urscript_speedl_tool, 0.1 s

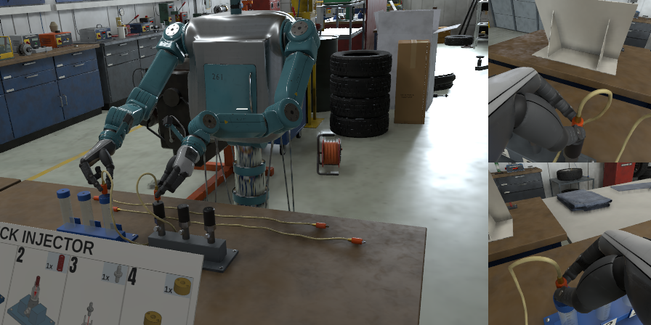R -393 463 1165, 35 71 -61, -88 2 -48, 0, tips 14 35 124, 17 55 126, 6 45 62. L -236 461 1103, -68 69 -24, -31 2 95, 2, tips 14 -34 124, 16 -56 126, 6 -46 62. Base. Camera 630, -2 34 94, 100 5 0

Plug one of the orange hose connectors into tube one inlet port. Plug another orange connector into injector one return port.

speedl(in_tool([-0.016, 0.004, 0.011, 0.17, 0.03, 0.16]), a=5) # right
rq_move(255) # right
set_thumb([0.000, 0.000, 0.000]) # right
set_index([0.000, 0.000, 0.000]) # right
set_middle([0.000, 0.000, 0.000]) # right
speedl(in_tool([-0.015, -0.003, 0.020, 0.00, 0.00, 0.00]), a=5) # left
rq_move(255) # left
set_thumb([0.000, 0.000, 0.000]) # left
set_index([0.000, 0.000, 0.000]) # left
set_middle([0.000, 0.000, 0.000]) # left
set_base([0.000, 0.000, 0.00])
